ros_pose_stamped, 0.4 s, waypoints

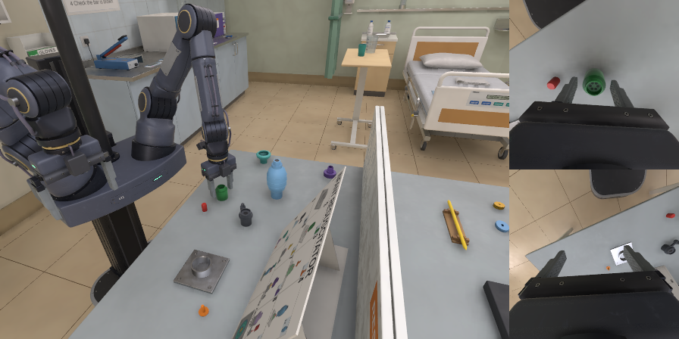R 383 -227 265, 0 0 -100, 0 100 0, 110. L 369 177 37, 0 0 -100, 21 98 0, 62. Base. Camera 967 -387 625, -53 66 -53, 80 60 -3
right_pose: {position: {x: 0.3831, y: -0.2273, z: 0.2651}, orientation: {x: 0.000, y: -1.000, z: 0.000, w: 0.001}}
right_gripper: {position: 0.1100}
left_pose: {position: {x: 0.3695, y: 0.1768, z: 0.0368}, orientation: {x: -0.104, y: -0.995, z: 0.002, w: 0.000}}
left_gripper: {position: 0.0624}
base: {forward: 0.0000, left: 0.0000, turn_left: 0.000}

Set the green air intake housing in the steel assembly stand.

right_pose: {position: {x: 0.3836, y: -0.2283, z: 0.2647}, orientation: {x: 0.000, y: -1.000, z: 0.000, w: 0.001}}
left_pose: {position: {x: 0.3693, y: 0.1768, z: 0.0369}, orientation: {x: -0.099, y: -0.995, z: 0.001, w: 0.000}}
left_gripper: {position: 0.0373}
base: {forward: 0.0002, left: -0.0003, turn_left: 0.000}
